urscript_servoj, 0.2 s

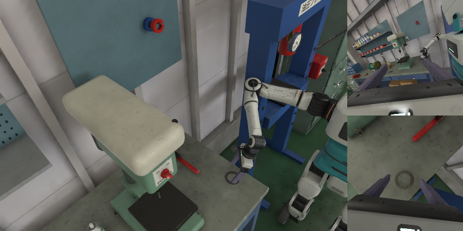R joints 106 74 -123 118 -115 75 100, 426 -424 910, 21 -27 -94, -78 -62 1, 106. L joints 20 62 39 98 -42 92 -45, 361 351 1336, 37 -93 -7, -91 -35 -23, 128. Torso joints 402. Camera 1128 3 2107, -46 -56 -69, -71 70 -10
servoj([1.8505, 1.2954, -2.1461, 2.0572, -2.0089, 1.3162, 1.7477]) # right
rq_move(45) # right
servoj([0.3539, 1.0832, 0.6883, 1.7165, -0.7397, 1.5976, -0.7841]) # left
rq_move(0) # left
set_torso([0.402])

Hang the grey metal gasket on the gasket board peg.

servoj([1.7758, 1.2729, -2.1639, 2.0121, -2.0628, 1.2353, 1.7646]) # right
servoj([0.3535, 1.0827, 0.6896, 1.7163, -0.7395, 1.5985, -0.7839]) # left
